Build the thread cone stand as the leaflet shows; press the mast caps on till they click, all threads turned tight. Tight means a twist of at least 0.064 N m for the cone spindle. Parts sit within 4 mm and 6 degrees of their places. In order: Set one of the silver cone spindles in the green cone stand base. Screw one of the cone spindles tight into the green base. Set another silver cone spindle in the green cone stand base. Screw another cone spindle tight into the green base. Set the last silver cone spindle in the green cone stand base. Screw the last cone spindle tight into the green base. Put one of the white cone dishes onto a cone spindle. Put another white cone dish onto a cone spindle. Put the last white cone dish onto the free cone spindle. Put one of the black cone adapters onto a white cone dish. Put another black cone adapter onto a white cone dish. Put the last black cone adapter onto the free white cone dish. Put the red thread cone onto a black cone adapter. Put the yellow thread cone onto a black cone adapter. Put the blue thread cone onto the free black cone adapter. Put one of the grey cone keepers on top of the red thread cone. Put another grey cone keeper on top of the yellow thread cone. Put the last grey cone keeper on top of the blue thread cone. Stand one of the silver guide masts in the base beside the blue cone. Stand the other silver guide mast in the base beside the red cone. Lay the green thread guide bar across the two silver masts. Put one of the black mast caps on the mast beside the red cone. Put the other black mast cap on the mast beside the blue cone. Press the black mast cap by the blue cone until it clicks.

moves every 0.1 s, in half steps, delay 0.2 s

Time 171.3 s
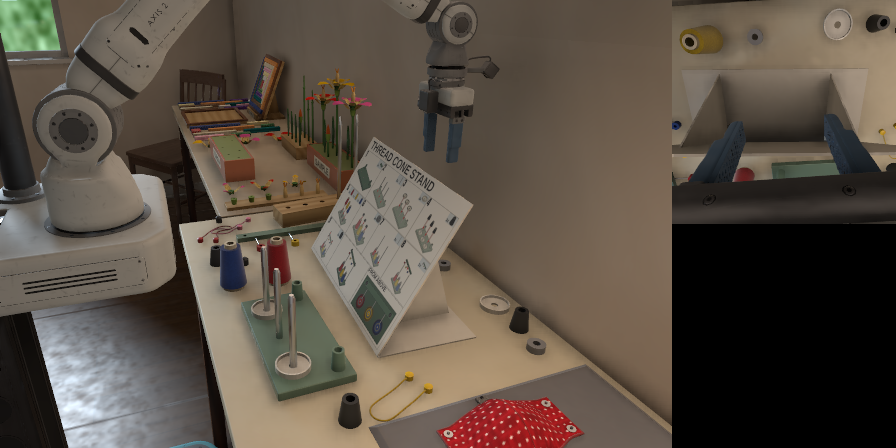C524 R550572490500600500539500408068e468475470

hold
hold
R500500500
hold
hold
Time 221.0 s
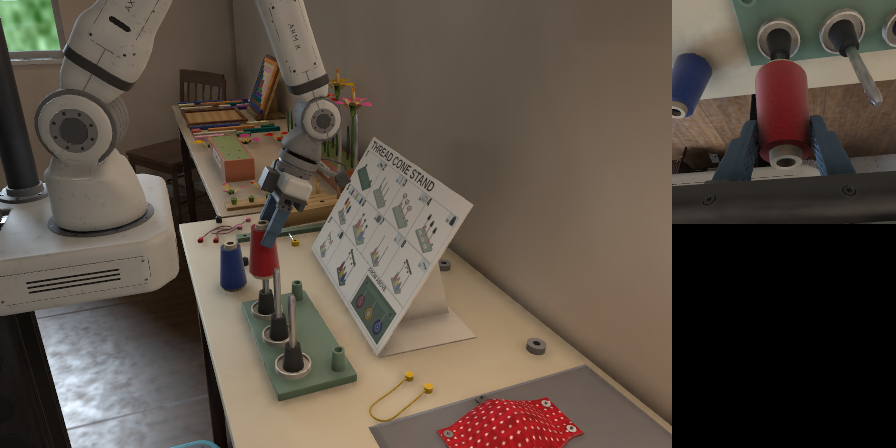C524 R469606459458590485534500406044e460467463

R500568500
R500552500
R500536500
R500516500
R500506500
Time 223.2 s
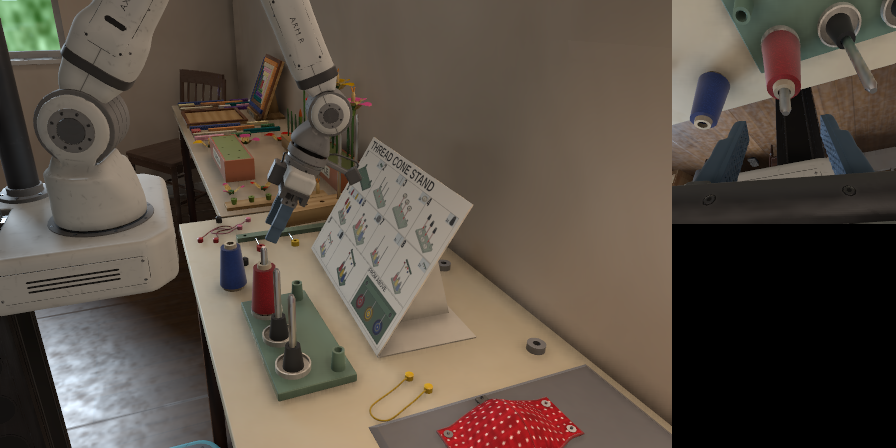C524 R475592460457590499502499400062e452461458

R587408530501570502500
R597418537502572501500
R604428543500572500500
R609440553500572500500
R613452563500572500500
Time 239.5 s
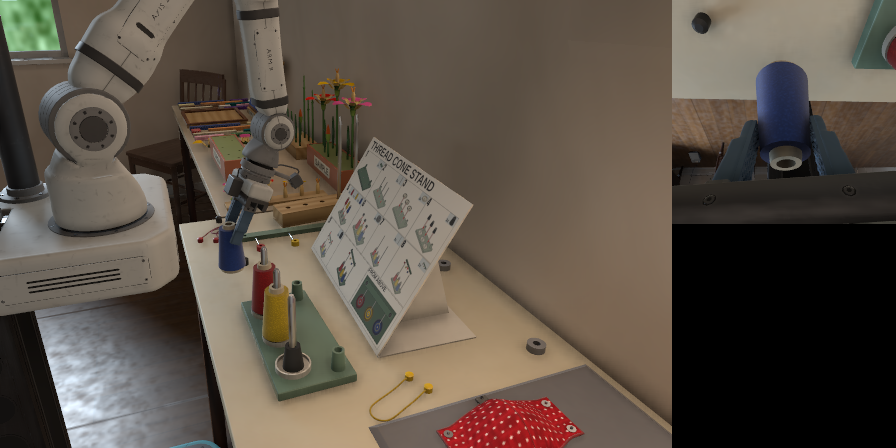C524 R449610489462590479548500412043e449465485

R536392434499506502500
R547414412498508501500
R555434399498508499500
R562456389498508499500
R564472383498506499500
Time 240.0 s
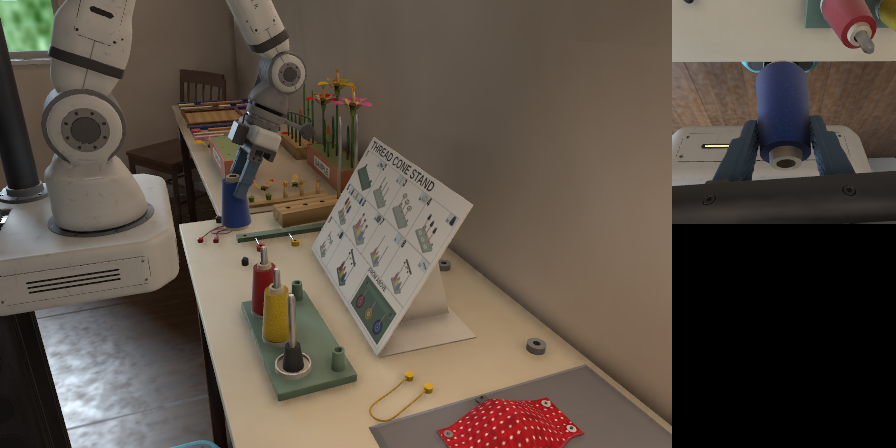C524 R457583473460590482543501410043e432453464

R565488379498506501500
R565498379498506501500
R567508380498506499500
R565514379498504499500
R560522390500504500500
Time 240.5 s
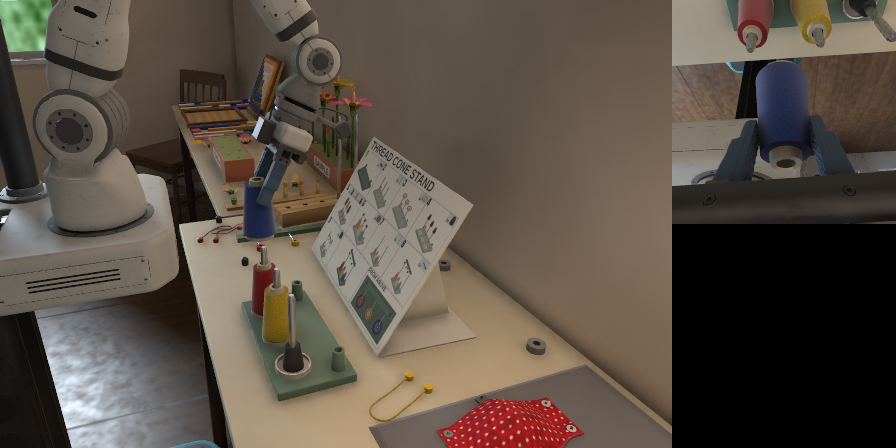C524 R473578443459590484537501407043e439455452

R551526407
R535530437498502499500
R519526464
R508518486
hold
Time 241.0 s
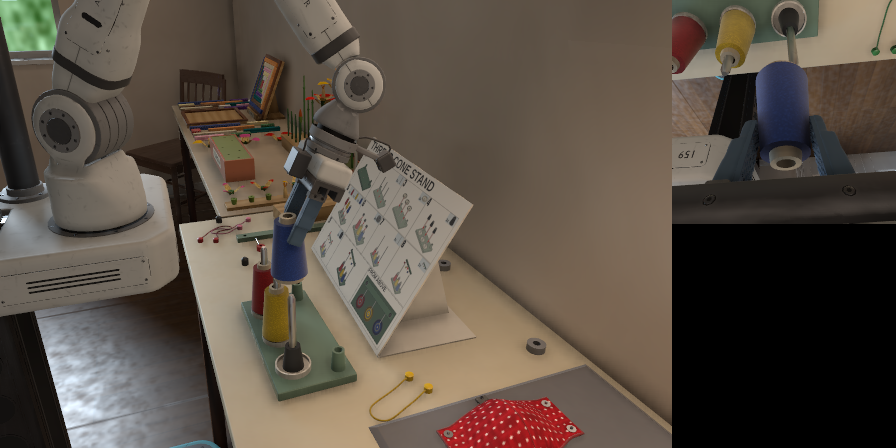C524 R485584421458590485534500406043e451461443

hold
hold
R497508497
R493516496
R493522496
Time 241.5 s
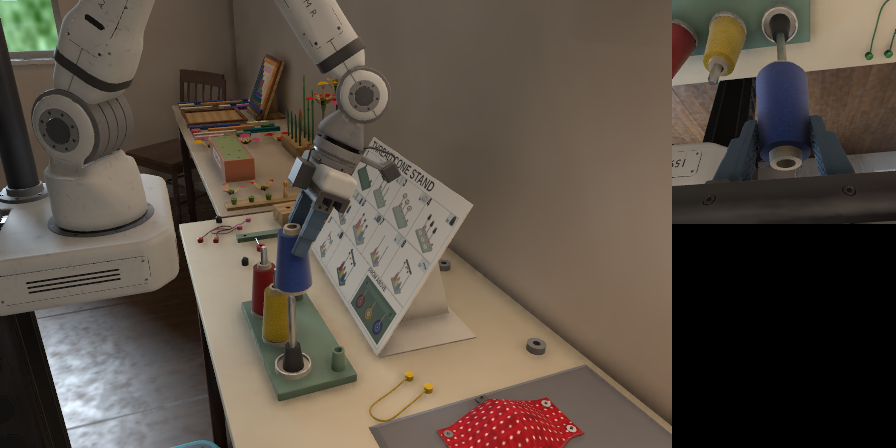C524 R485586420459590485534500406043e452462442

R497526497
R498536499
R500548500
R500562500
R500570500
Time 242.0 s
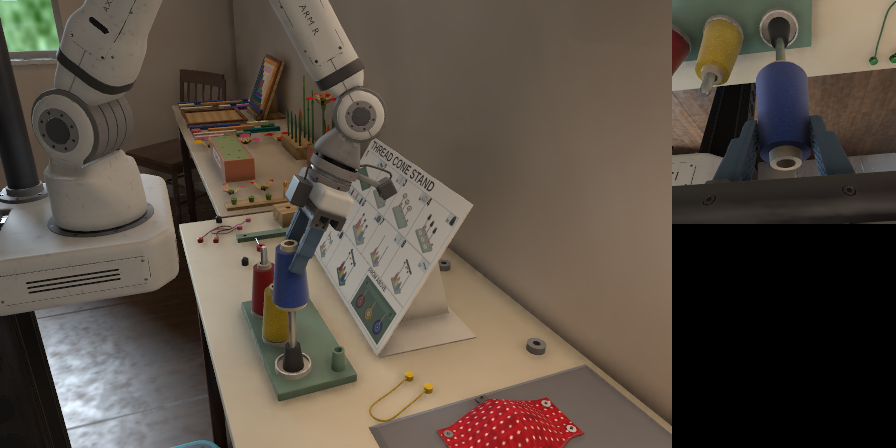C524 R485596419459590485534500406043e457466441

R500574500
R500574500
R499572502
R499568502
R500554500
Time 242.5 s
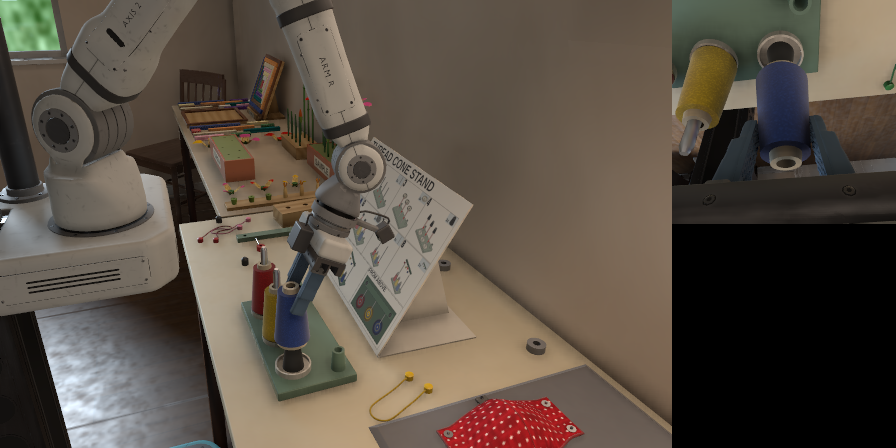C524 R485613419459590485534500406043e470477437

R500536500502500501500
R500516500
hold
R500500500
hold
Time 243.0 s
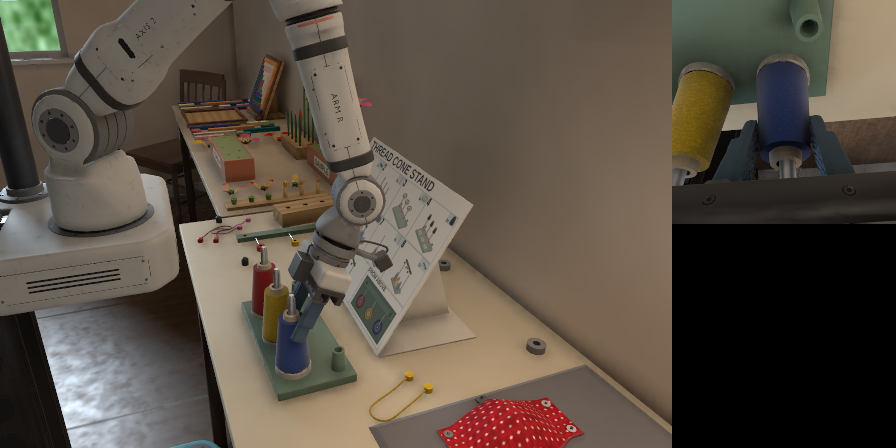C524 R485622419458590486534501406043e476483436

R500500500500500500512
hold
hold
hold
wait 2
R500484500
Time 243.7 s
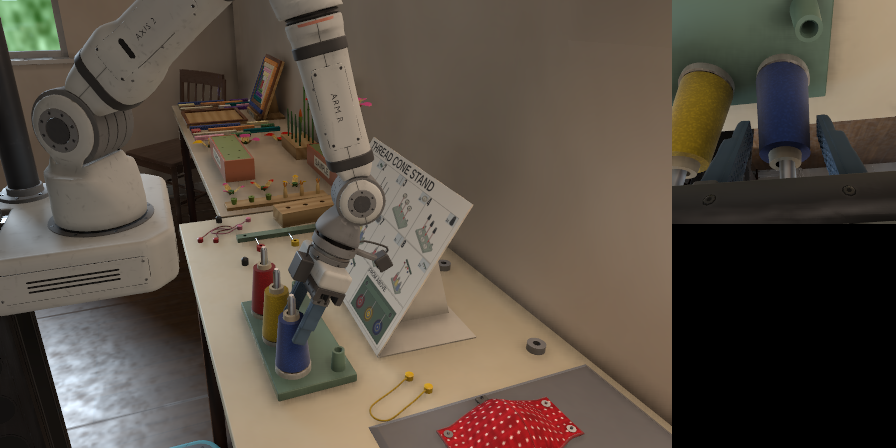C524 R485622419458590485534501406055e476483436

R500466500500502500500
R509442498500510500500
R522430496500522500491
R556428494500536500500
R583440493500548500500
R609460497500558500500
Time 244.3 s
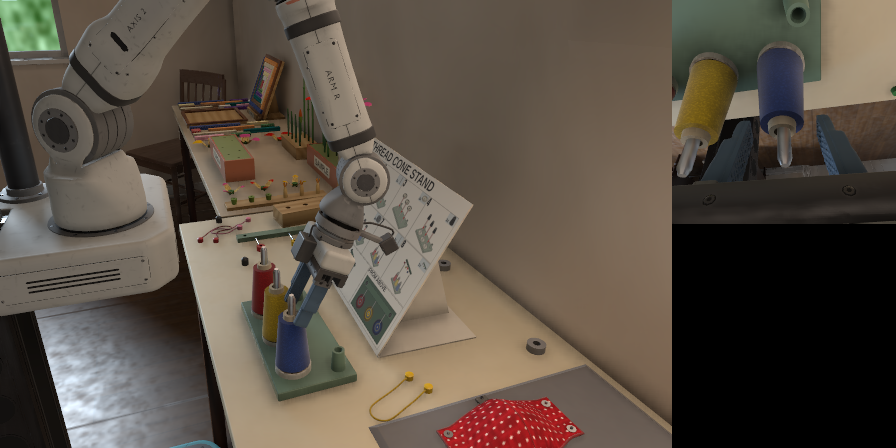C524 R488609419457590490524500403049e469476436

R618478502499566502500
R624494505499572502500
R622504509500574500500
R621512515500576500500
R620516519498578499500
